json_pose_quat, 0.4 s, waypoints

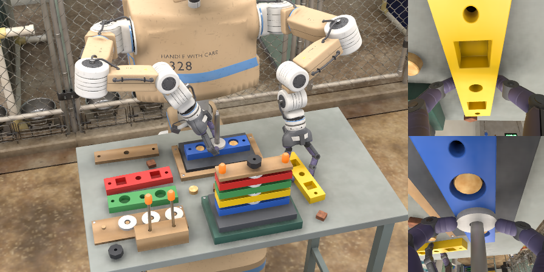R 319 3 911, 3 50 -87, -98 17 6, 44, tips 0 -30 130, 0 31 131. L 479 223 880, 41 6 -91, -14 99 0, 47, tips 0 32 146, 0 -32 147. Base. Camera 1748 -357 2168, -75 17 -64, 22 97 -1
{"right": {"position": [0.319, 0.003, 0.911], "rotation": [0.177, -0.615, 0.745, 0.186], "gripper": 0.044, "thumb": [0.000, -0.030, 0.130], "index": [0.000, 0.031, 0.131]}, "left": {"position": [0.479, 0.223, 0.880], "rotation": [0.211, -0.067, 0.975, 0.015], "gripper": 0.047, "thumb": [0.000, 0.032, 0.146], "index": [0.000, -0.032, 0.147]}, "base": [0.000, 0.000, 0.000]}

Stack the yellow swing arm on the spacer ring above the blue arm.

{"right": {"position": [0.319, -0.009, 0.929], "rotation": [0.177, -0.609, 0.751, 0.184], "gripper": 0.051, "thumb": [0.000, -0.034, 0.131], "index": [0.000, 0.033, 0.131]}, "left": {"position": [0.479, 0.223, 0.881], "rotation": [0.209, -0.063, 0.976, 0.013], "gripper": 0.028, "thumb": [0.000, 0.003, 0.135], "index": [0.000, 0.011, 0.127]}}
